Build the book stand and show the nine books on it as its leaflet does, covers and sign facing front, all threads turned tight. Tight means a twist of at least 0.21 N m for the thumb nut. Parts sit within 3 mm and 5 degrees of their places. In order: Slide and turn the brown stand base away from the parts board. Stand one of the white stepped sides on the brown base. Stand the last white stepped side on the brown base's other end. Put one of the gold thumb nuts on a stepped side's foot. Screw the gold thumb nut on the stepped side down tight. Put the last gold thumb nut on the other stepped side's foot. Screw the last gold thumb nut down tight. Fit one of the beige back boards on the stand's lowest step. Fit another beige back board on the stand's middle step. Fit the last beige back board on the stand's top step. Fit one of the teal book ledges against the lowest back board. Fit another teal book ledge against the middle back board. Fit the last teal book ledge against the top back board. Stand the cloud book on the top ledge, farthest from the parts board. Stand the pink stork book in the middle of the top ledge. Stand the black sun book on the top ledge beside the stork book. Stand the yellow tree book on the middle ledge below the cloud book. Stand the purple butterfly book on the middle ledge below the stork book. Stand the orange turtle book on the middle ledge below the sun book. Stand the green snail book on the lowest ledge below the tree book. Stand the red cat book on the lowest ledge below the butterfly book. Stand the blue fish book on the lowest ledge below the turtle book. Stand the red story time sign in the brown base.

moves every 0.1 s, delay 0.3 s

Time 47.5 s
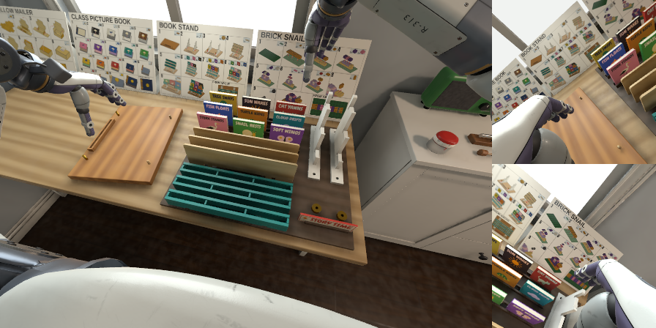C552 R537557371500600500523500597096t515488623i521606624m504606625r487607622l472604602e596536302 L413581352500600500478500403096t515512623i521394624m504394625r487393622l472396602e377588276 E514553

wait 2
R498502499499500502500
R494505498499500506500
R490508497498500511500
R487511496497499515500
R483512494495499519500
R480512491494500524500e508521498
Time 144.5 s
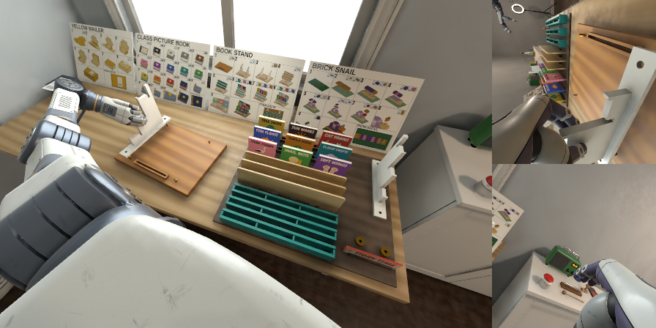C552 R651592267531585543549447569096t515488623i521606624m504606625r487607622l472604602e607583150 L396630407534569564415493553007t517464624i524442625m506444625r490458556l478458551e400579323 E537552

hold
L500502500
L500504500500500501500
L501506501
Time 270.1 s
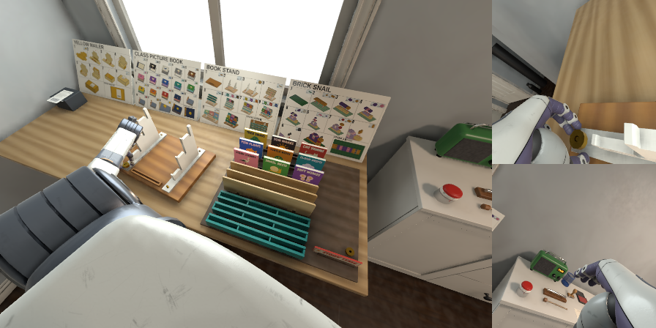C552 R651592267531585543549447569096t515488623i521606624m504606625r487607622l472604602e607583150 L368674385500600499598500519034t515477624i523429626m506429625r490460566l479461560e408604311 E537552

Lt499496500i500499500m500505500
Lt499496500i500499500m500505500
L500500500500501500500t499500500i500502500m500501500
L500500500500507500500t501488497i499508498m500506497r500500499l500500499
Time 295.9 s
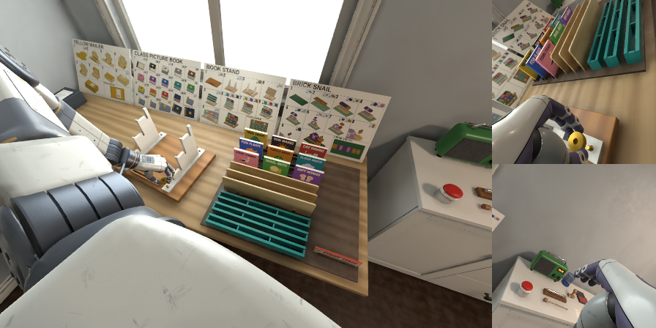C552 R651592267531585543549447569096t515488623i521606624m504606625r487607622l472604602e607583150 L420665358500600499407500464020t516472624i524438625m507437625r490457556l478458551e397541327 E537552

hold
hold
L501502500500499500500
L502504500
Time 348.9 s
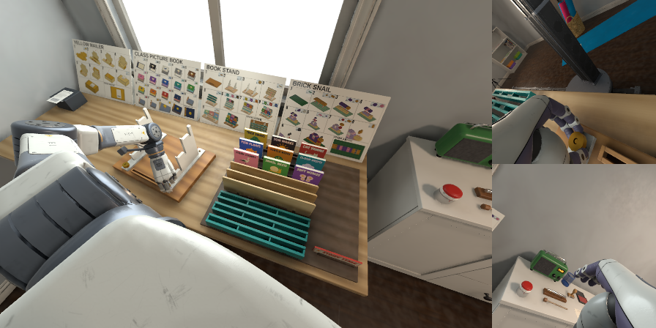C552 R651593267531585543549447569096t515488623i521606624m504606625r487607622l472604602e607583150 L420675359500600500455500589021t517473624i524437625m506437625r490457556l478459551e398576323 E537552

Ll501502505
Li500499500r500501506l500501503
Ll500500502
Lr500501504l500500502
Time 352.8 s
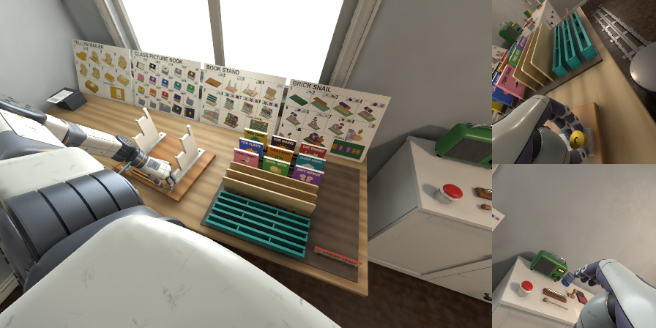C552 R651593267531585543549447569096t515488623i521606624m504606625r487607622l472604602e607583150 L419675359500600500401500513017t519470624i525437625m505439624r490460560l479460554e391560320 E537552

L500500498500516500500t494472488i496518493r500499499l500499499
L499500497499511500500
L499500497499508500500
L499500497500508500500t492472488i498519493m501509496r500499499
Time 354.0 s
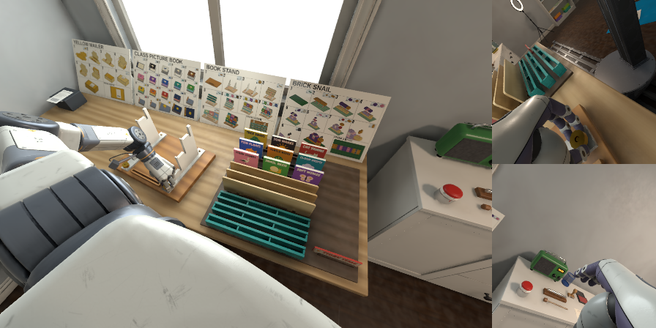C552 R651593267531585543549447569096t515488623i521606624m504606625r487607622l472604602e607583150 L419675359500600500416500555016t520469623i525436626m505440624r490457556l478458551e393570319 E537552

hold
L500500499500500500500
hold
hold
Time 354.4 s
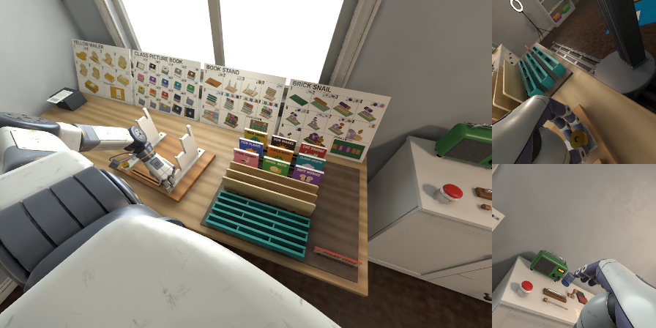C552 R651593267531585543549447569096t515488623i521606624m504606625r487607622l472604602e607583150 L419675359500600500416500555016t518469623i526436626m505440624r490457556l478458551e393570319 E537552

hold
L500500500500500500500
hold
hold
hold
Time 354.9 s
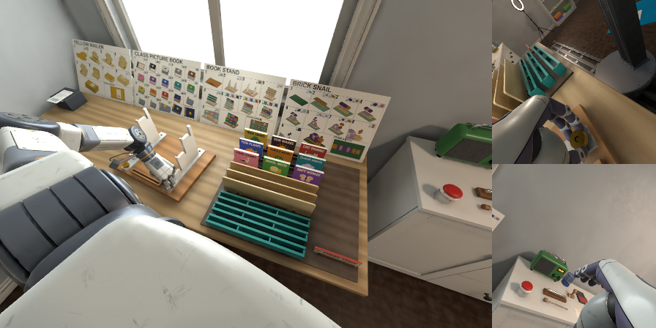C552 R651593267531585543549447569096t515488623i521606624m504606625r487607622l472604602e607583150 L420675359500600500416500554016t517469623i526436626m505440624r490457556l478458551e393570320 E537552

L500500498500499500500t494480492i496514495m501507497
L499500497500497500500t498494498i499504499m500502499
L499500497500496500500t500501500i500499500m500499500
L499500497500495500500t500503500i501497500m500497500
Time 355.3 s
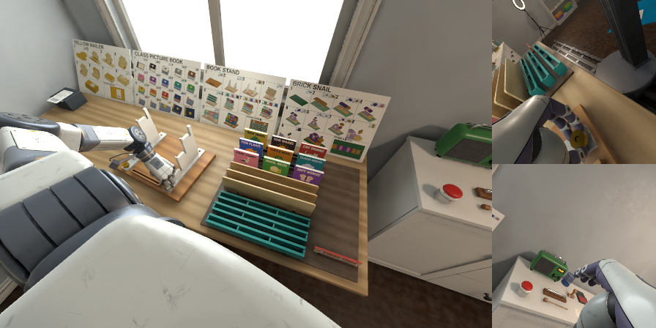C552 R651593267531585543549447569096t515488623i521606624m504606625r487607622l472604602e607583150 L420675360500600500415500553016t516469623i526436626m505440624r490457556l478458551e393570320 E537552

Lt500504500i500494500m500494500r500500501
Lt499506500i499493499m501491500r500502503l501502503
L500500500500500500500i498496500m501491501r500502506l501502505
L500500501t499502501m501495501r500501504l500501504
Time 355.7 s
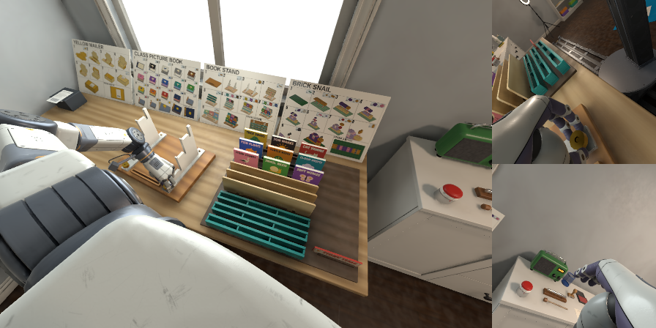C552 R651593267531585543549447569096t515488623i521606624m504606625r487607622l472604602e607583150 L419675359500600500412500548021t517472624i526434626m505438624r490457556l478458551e392568319 E537552

Li499501500m501499500l500501502
Lm501501500r500500502l500500502
hold
Lr500500502l500500502
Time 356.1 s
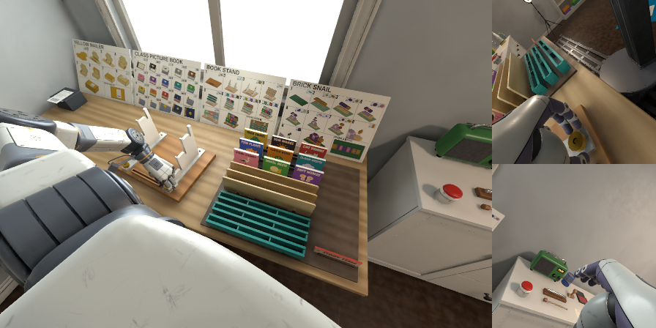C552 R651593267531585543549447569096t515488623i521606624m504606625r487607622l472604602e607583150 L419675359500600500412500547035t516478624i524428626m506428625r490459561l479460555e392568320 E537552

L501500500r500500502l500500502
L501500501500492500500
L501500501500478500500r500500502l501500502
L500499500500467500500
L500499499500463499500
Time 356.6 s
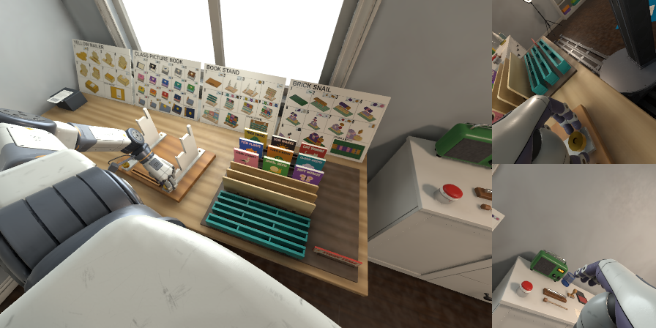C552 R651593267531585543549447569096t515488623i521606624m504606625r487607622l472604602e607583150 L420675359500600500411500547033t516477625i524429625m507429625r490459564l478461558e392568319 E537552

L500500499500470500500
L499501500500484500500
hold
hold
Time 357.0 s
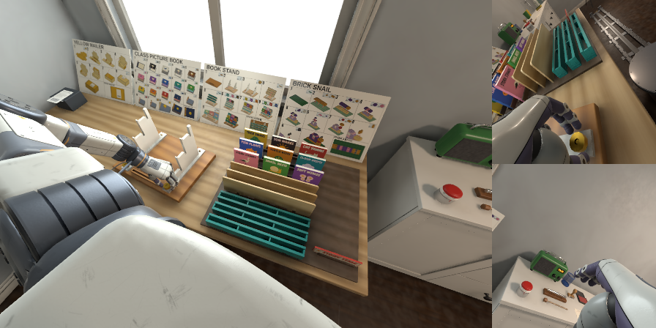C552 R651593267531585543549447569096t515488623i521606624m504606625r487607622l472604602e607583150 L420674359500600500400500505033t515477625i524429625m507429625r490459566l479461560e391560320 E537552

L500500499500500500500
hold
hold
L500501501t500494500i500504500m500505500
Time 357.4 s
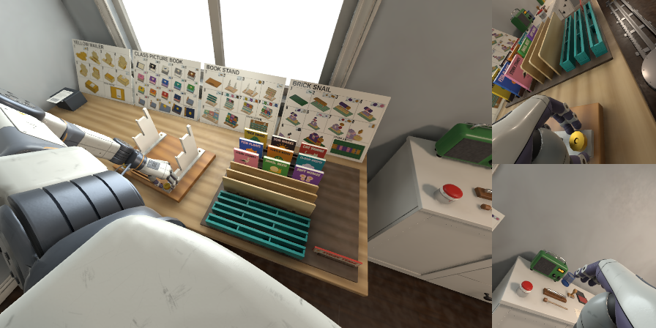C552 R651593267531585543549447569096t515488623i521606624m504606625r487607622l472604602e607583150 L420675359500600500400500497033t515477625i524429625m507429625r490459566l479461560e392557321 E537552

hold
L499501500501500500500t499494500i500504500m500505500
Lt499500499i500504500m500505500
L500500500i500504500m500505500
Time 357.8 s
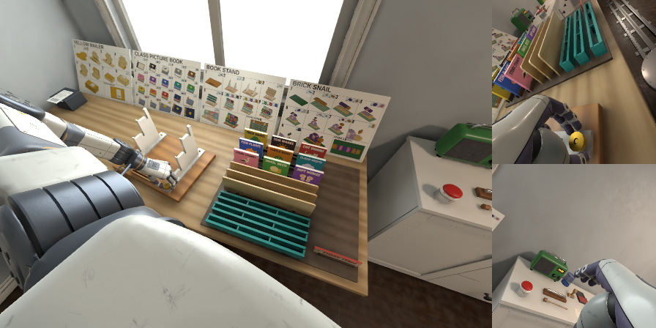C552 R651593267531585543549447569096t515488623i521606624m504606625r487607622l472604602e607583150 L420675359500600500400500497028t516474625i524432625m507431625r490459566l479461560e391557321 E537552

L501500501500501500500i500505500m499500500
L500500500500507500500t501493499i500502500m499503499
L500500500500514500500t502480495i499507498m499508497r500500498l500500498
L500500500500518500500t502475492i498510496m500511495r500500497l500500497
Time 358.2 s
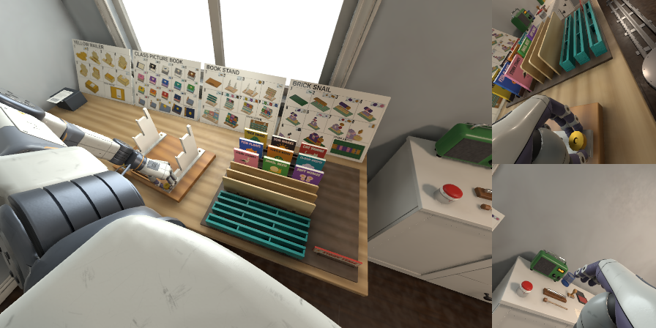C552 R651593267531585543549447569096t515488623i521606624m504606625r487607622l472604602e607583150 L419675359500600501400500497023t515474624i524436625m507436626r490459566l479461560e391557321 E537552

L500500500499518500500
L500500500499518501500t501477492i498512496m500511496r500500497l501500497
L500500499500518501500t500476492i498514496r499500497
L500500499500518500500t499473490i498516495m500512495l501499498
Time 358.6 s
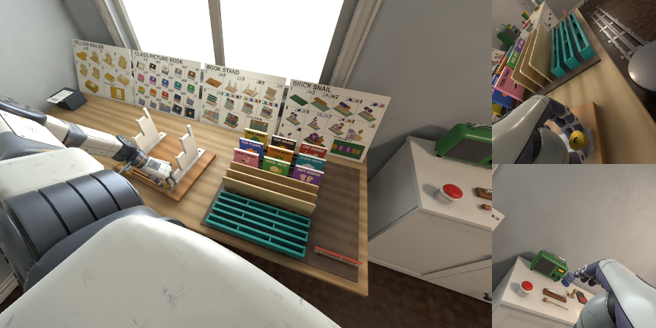C552 R651592267531585543549447569096t515488623i521606624m504606625r487607622l472604602e607583150 L420675359500600501401500515019t516471624i524436625m506438625r490459564l479461558e391560320 E537552

L500500498500518500500t498470488i498518494m500512494r500500497l500500498
L499500498499519500500t497468487i498519493m500512494l500500498
L499500498499519500500r500499497l500500498
L499500498500519500500t495469487l500499498
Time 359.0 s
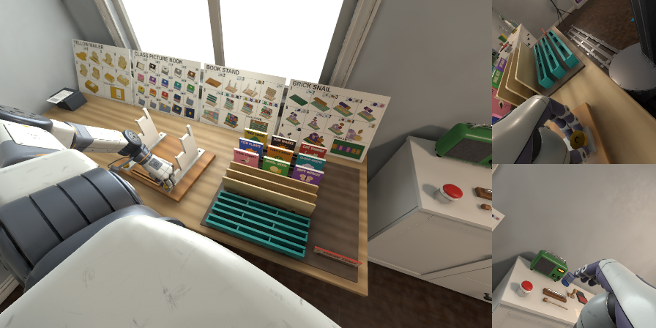C552 R651593267531585543549447569096t515488623i521606624m504606625r487607622l472604602e607583150 L420675359500600501408500539018t520470624i524435626m506440624r490459561l479460555e391566319 E537552

L499500497500518500500
L499500497500512501500t492470487r500499498l500499499
L498500497
Lt489470487m500509496r500499499l500499499
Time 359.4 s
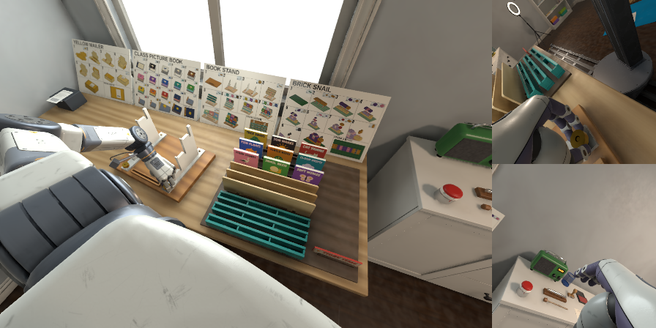C552 R651593267531585543549447569096t515488623i521606624m504606625r487607622l472604602e607583149 L420675359500600501420500560016t523469624i525436626m506441624r490459557l479460552e393571319 E537552

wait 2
L500500499500500500500t488470487r499499500
hold
Lt487470486
hold
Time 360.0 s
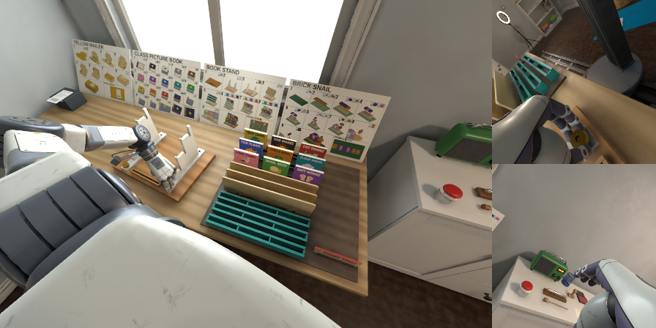C552 R651593267531585543549447569096t515488623i521606624m504606625r487607622l472604602e607583150 L420675359500600501424499565015t523469624i525436626m505442624r490458556l478458551e394572320 E537552

L500500500500500500500
Lt487469486m500508496
hold
hold
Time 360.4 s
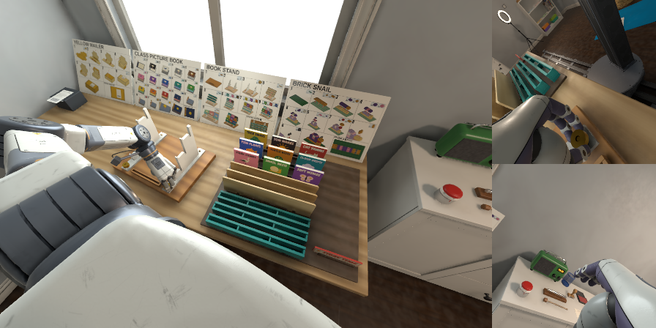C552 R651593267531585543549447569096t515488623i521606624m504606625r487607622l472604602e607583150 L420675360500600501423499564016t521469624i525436626m506442624r489457556l478458551e394572320 E537552

L500500498500499500500t490478491i497514495m500506497
L499500497500498500500t497494498i499504499m500502499
L499500497500496500500t501501500i500499500m500499500
L498500498500495500500t501503500i501496500m501497500
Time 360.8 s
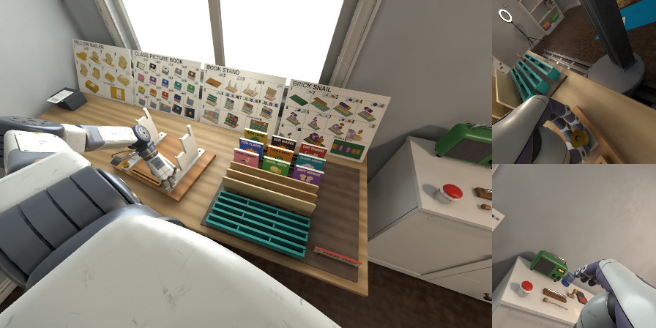C552 R651593267531585543549447569096t515488623i521606624m504606625r487607622l472604602e607583150 L420675360500600501423499563016t520469624i525435626m505441624r489457556l478458551e394572320 E537552

Lt500504500i500495500m501493500
Lt497507500i499493500m501488501r500500503l500501501
L499500499500500500500t496505500i499496500m502488501r500502506l501502505
Lt496502500i499499500m501493500r500501504l500501504
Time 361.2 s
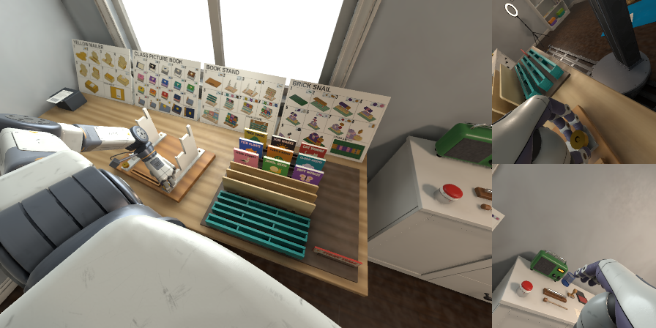C552 R651593267531585543549447569096t515488623i521606624m504606625r487607622l472604602e607583150 L420675359500600501419499558022t520473624i525433626m505439624r489457556l478458551e393571320 E537552

Lm501500500r500502505l500501503
Lm500502500l501502503
Li500501500r501502503l501501503
L500494500r500500502
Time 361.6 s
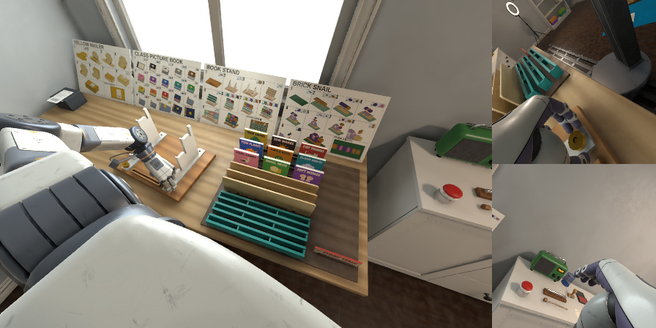C552 R651593267531585543549447569096t515488623i521606624m504606625r487607622l472604602e607583150 L419675359500600500419500558036t516478624i524428626m506427625r490458561l478460555e393570320 E537552

L500484500t499500500r500500502l500500501
L500482500l500500501
L500489500l500500501e497491499
Le497503495
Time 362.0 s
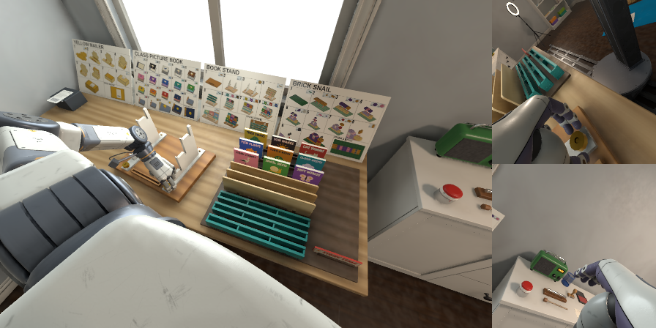C552 R651593267531585543549447569096t515488623i521606624m504606625r487607622l472604602e607583150 L420673359500600501419499558034t516478624i524429626m506429625r490460565l479461558e393570320 E537552

hold
Le497507493
L502493500500499500500t500496500i500506500m500505500
L505479498500497500500
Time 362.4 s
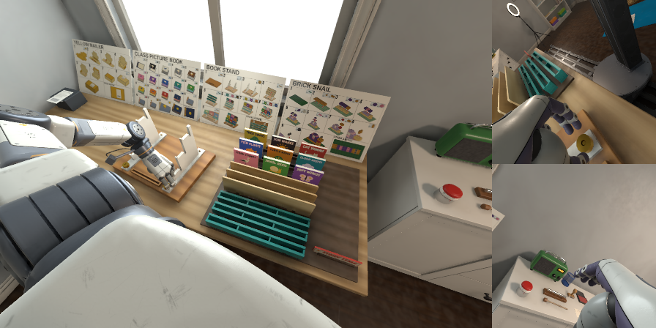C552 R651593267531585543549447569096t515488623i521606624m504606625r487607622l472604602e607583150 L419670359500600501419499558034t515477624i524429626m506429625r490460566l478461559e392565320 E537552

L513467499500494500500t500496500i500504500m500505500
L525470497499488499500t500497500i499502500m500501500
L533479496499483499500t501490497i499506498m500504498r500499498l501499499
L536488495499480499500t500497499i500502499m500502499r500500499l501499500
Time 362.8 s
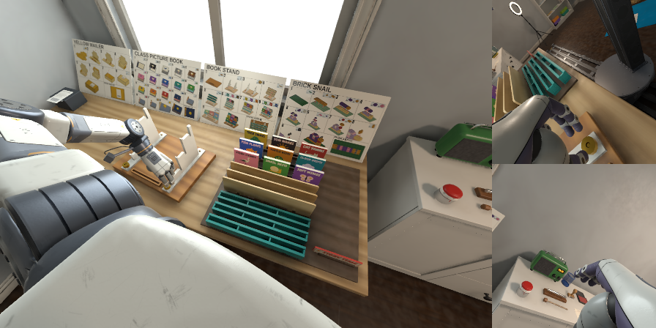C552 R651592267531585543549447569096t515488623i521606624m504606625r487607622l472604602e608583150 L421664359500600501417499556025t515474624i524434626m506433625r490460566l478461559e391562320 E537552

L536493494499479498500t500502501i500498500m500500501r500500501
L536495494499479498500l500500501
L536495495500480498500r500500501
L538495495500480498500
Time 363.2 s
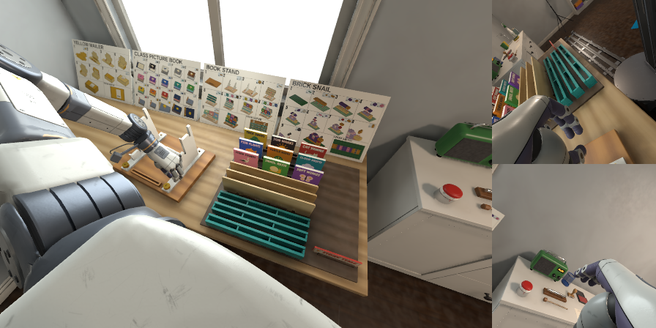C552 R651593267531585543549447569096t515488623i521606624m504606625r487607622l472604602e607583150 L433657357500600500406500535016t516468623i523438624m506436624r490460565l479461559e398541328 E537552

L539496494500480498500
L538495494500480499500
L537495495500480498500
L537495495500480498500
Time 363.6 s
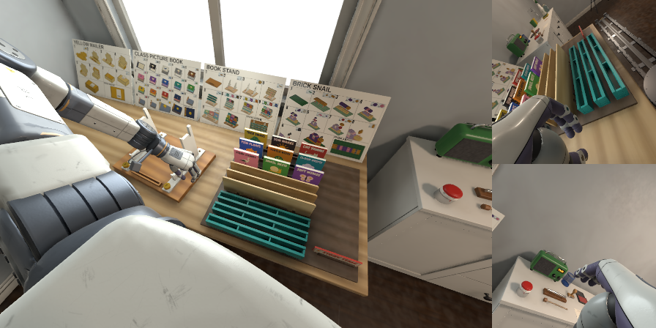C552 R651593267531585543549447569096t515488623i521606624m504606625r487607622l472604602e607583150 L449655355503600500400503507023t515472625i523435625m506435626r490460566l479461559e398538328 E537552

L538496495501480498500
L539495495501480499500
L539496495501480498500
L539496495501480498500
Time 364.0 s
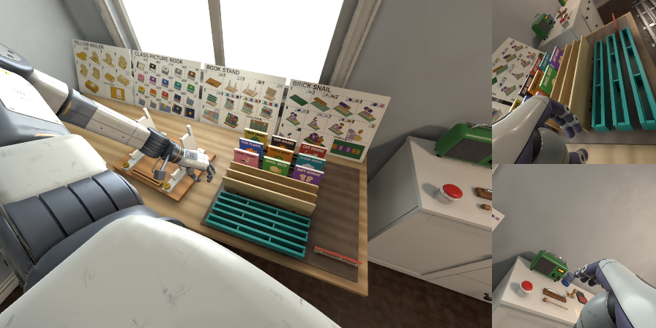C552 R651593267531585543549447569096t515488623i521606624m504606625r487607622l472604602e607583150 L464653354505600500402505480023t515472625i523435625m506435626r490460566l479461559e397539327 E537552

L537496496501480498500
L535495495501480499500
L536495494501480499500
L538495494501480499500
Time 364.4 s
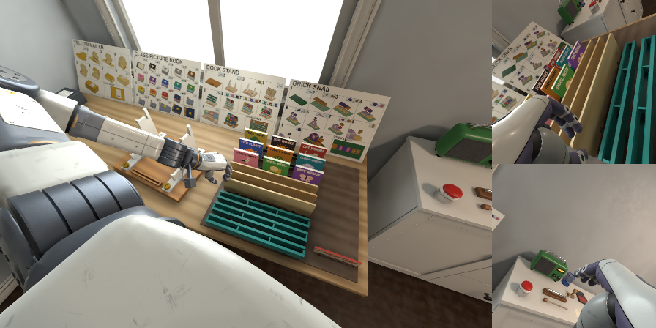C552 R651593267531585543549447569096t515488623i521606624m504606625r487607622l472604602e607583150 L479651352506600503412507454023t515472625i523435625m506435626r490460566l479461559e394549325 E537552

L538496495501480499500
L539496495501480500500
L538496495501480500500
L538496494501480499500
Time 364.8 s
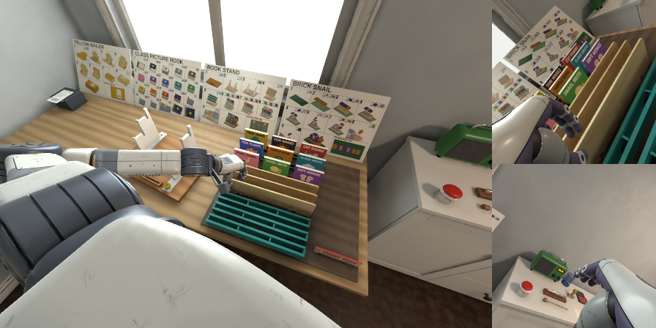C552 R651592267531585543549447569096t515488623i521606624m504606625r487607622l472604602e608583150 L494649350507600506428509431023t515472625i523435625m506435626r490460566l479461559e393582313 E537552

L537497494502480499500
L536503494502481500500
L532511495501483500500
L521517497501489500500e532520490
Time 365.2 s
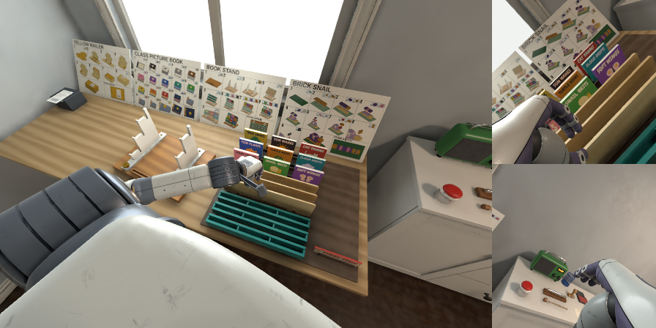C552 R651593267531585543549447569096t515488623i521606624m504606625r487607622l472604602e607583150 L509647348506599508450510414023t515472625i523435625m506435626r490460566l479461559e410610306 E537552

L509518499e512508494
L501513500e502501498
L499506499500500500500
hold
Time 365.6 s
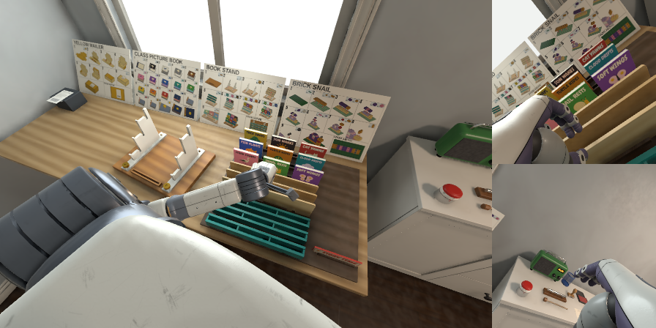C552 R651593267531585543549447569096t515488623i521606624m504606625r487607622l472604602e607583150 L520652347504599511467512406023t515472625i523435625m506435626r490460566l479461559e429624301 E537552

hold
L501500500
L501506500
L500513500500499500500
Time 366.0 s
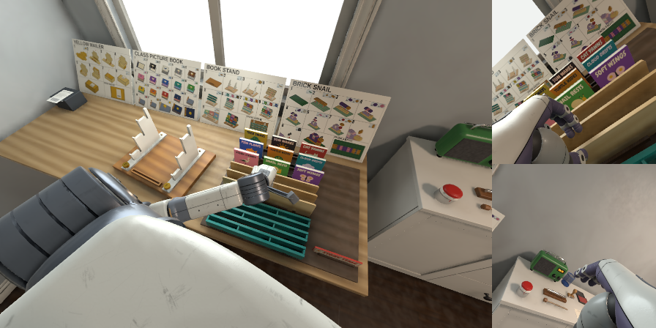C552 R651592267531585543549447569096t515488623i521606624m504606625r487607622l472604602e607583150 L520654346504599511467512406023t515472625i523435625m506435626r490460566l479461559e430624300 E537552

L500517500
L500517500t500494500i500504500m500506500
L500515500
L500512499t500494500i500504500m500506500
